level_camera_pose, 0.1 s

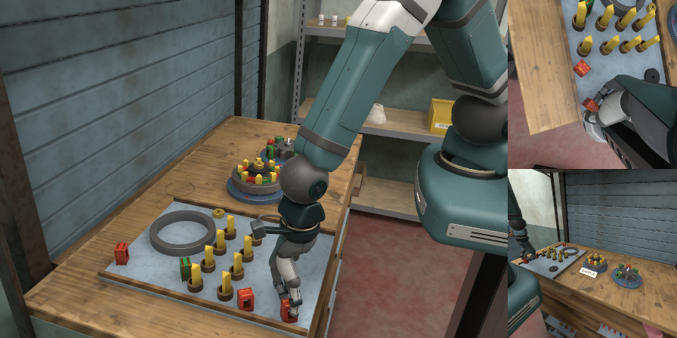R 82 528 506, 20 80 -57, -26 60 76, 0, tips 16 42 123, 17 70 108, 6 43 75. Base. Camera 571, 1 46 89, 100 -3 0
R520632376520580443474560576000t500500500i500500500m500500500 B500500500

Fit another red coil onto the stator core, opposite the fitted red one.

R520630376520580443474560576000t500503499i500498500
